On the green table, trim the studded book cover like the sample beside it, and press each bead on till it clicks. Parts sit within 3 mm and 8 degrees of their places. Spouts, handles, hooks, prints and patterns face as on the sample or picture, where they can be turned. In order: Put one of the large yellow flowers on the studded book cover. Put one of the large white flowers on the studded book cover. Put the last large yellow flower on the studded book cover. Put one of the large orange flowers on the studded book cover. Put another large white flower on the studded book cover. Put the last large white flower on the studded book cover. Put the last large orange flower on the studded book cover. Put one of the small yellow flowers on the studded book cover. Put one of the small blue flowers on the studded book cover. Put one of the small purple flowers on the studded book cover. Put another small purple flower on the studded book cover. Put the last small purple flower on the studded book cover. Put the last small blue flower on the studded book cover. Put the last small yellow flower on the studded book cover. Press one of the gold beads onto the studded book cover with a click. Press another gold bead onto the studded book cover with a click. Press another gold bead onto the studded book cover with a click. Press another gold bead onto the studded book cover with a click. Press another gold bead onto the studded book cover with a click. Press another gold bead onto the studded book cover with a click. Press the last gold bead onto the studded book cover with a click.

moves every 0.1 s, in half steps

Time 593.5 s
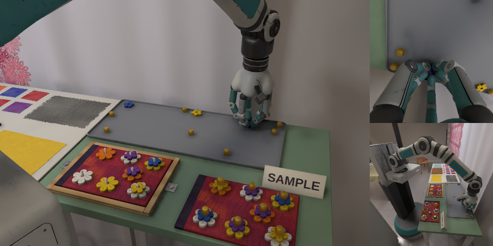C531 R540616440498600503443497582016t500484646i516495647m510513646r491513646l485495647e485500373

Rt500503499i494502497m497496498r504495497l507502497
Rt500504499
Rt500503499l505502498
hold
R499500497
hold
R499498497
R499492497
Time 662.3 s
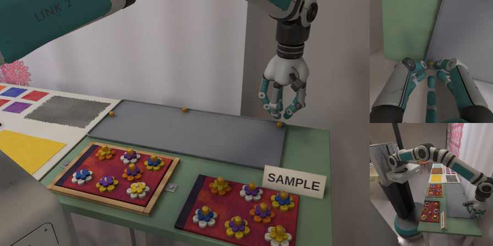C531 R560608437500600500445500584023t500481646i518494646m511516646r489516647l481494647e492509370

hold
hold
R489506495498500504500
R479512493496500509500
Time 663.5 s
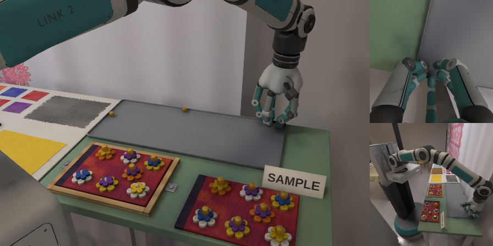C531 R554614436492600498445498584023t500481646i518494646m511516646r489516647l482494646e492512371

R483500489l498499501
R483498489
R492488492502500496500l497499502
R504476500503500493500
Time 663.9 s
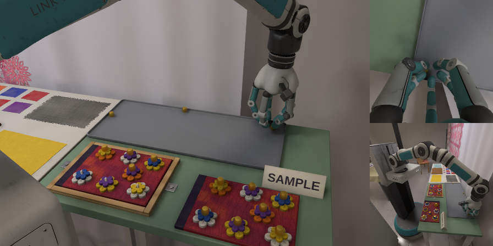C531 R552612434494600498445498584023t500481646i518494646m511516646r489516647l480494647e491506370

R516474504502500490500l499500500
R522482505502500490500l501500499
R514490502503500493500
Rl501500500
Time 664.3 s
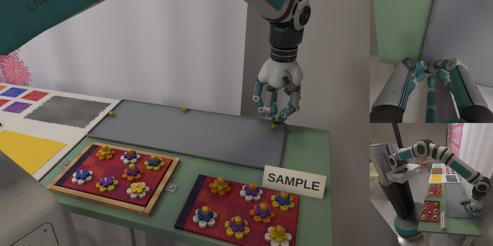C531 R556609435500600500445500584023t500481646i518494646m511516646r489516647l481494646e490504369

R499498497500500500500
hold
hold
R499506497
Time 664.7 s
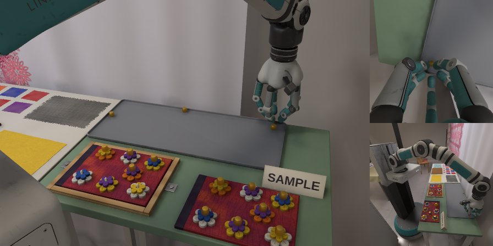C531 R556609435500600500445500584023t500481646i518494646m511516646r489516647l481494647e490504370

R500514496
R500522496
R499524497
R499522497
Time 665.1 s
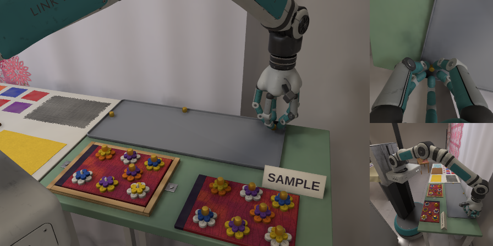C531 R556615435500600500445500584023t500481646i518494646m511516646r489516647l481494647e491506370

R499516497
R499508497
R501502498
hold
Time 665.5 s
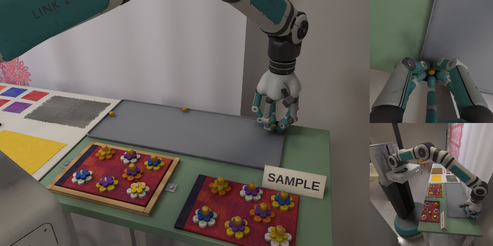C531 R556617435500600500445500584023t500481646i518494646m511516646r489516647l481494647e491508370

hold
R499498497t500501500i499501500m499499500r501499500l502501500
Rt500504500i496502500m497496500r503496500l505502500
hold
Rt500504500i496501500m497496500r503496500l505502500
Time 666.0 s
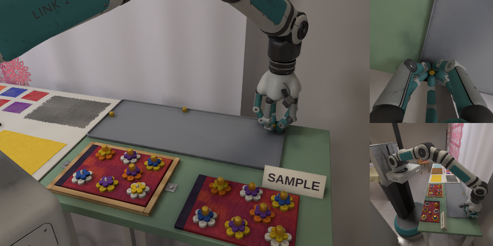C531 R556617435500600500445500584016t500484646i515495646m509513647r491513647l485495647e491508370

Rt500504500i495501500m497496500r503495500l505502500
Rt500504500m497496500r503496500l505502500
Rt500501500i495502500m500499500
Rt500503498i496501497m497496497r503496497l505501497
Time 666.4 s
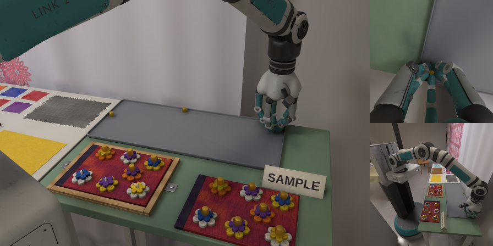C531 R556617435500600500445500584012t500486647i513496648m508511648r492511648l487496648e491508370

Rt500506496i491503494m494492494r506492494l509503494
Rt500509495i488504492m492489492r508489491l513504491
hold
hold
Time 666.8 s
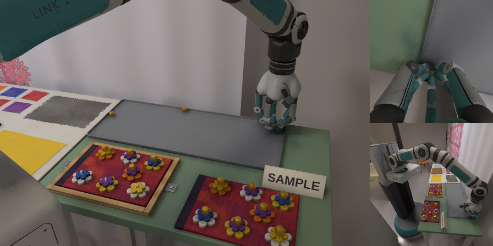C531 R556617435500600500445500584009t500487646i513496646m508510646r493510646l489496646e491508370

R495486496t500507496r507491493l511504493
R490474492
R472462479
R452458465
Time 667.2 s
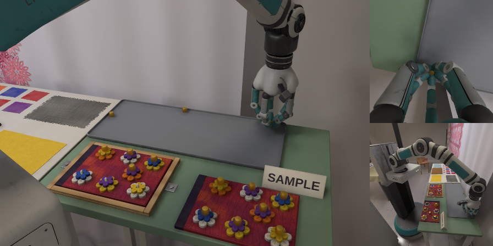C531 R551611432500600500445500584009t500487646i513496646m508510646r493510646l489496646e489501369

R436460451
R424468444
R419476440
R417482439
